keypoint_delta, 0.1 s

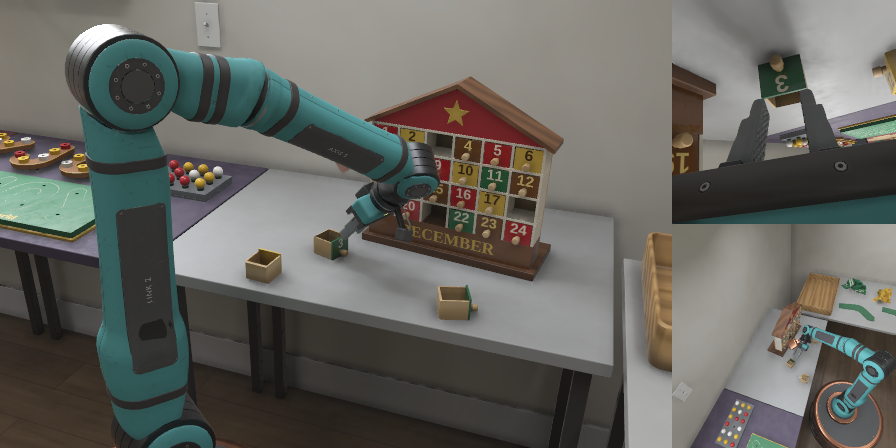R 38 596 1234, -47 76 46, -69 1 -72, 30. Base. Camera 671, 0 43 90, 100 -1 0

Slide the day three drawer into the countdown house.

R498524510494501496497500493 B500500500
